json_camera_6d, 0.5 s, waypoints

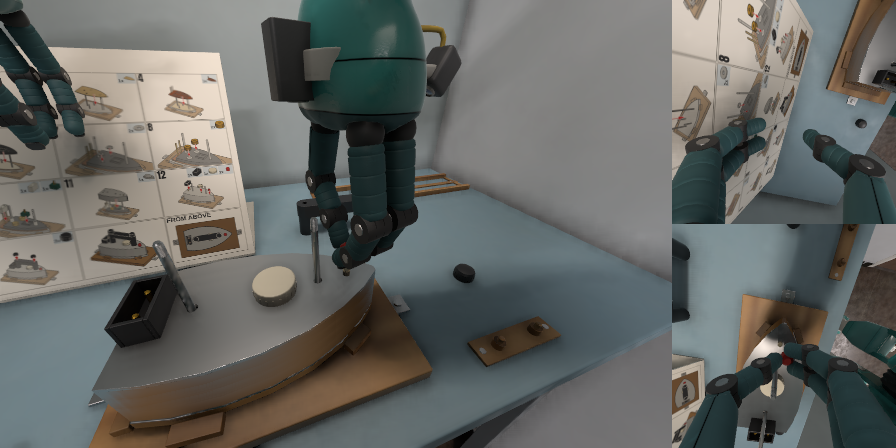R 9 13 185, 0 85 52, 53 44 -73, 2, tips 0 -10 145, 12 8 146, -12 10 146. L -291 -98 223, -1 85 53, 49 47 -74, 40, tips 0 30 146, 12 -27 146, -12 -28 147. Base. Head -8 32. Camera 226, 0 -85 -53
{"right": {"position": [0.009, 0.013, 0.185], "rotation": [0.848, -0.279, 0.451, 0.530, 0.439, -0.725], "gripper": 0.002, "thumb": [0.000, -0.010, 0.145], "index": [0.012, 0.008, 0.146], "middle": [-0.012, 0.010, 0.146]}, "left": {"position": [-0.291, -0.098, 0.223], "rotation": [0.874, -0.254, 0.414, 0.485, 0.467, -0.739], "gripper": 0.040, "thumb": [0.000, 0.030, 0.146], "index": [0.012, -0.027, 0.146], "middle": [-0.012, -0.028, 0.147]}, "base": [0.000, 0.000, 0.000], "head": [-0.139, 0.557]}

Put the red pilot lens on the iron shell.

{"right": {"position": [0.006, 0.022, 0.191], "rotation": [0.847, -0.278, 0.453, 0.531, 0.440, -0.724], "gripper": 0.000, "thumb": [0.000, -0.001, 0.141], "index": [0.012, 0.002, 0.143], "middle": [-0.012, 0.004, 0.144]}, "left": {"position": [-0.291, -0.099, 0.223], "rotation": [0.874, -0.254, 0.414, 0.485, 0.467, -0.739], "gripper": 0.041, "thumb": [0.000, 0.030, 0.145], "index": [0.012, -0.028, 0.146], "middle": [-0.012, -0.028, 0.147]}, "base": [0.000, 0.000, 0.000], "head": [-0.141, 0.556]}
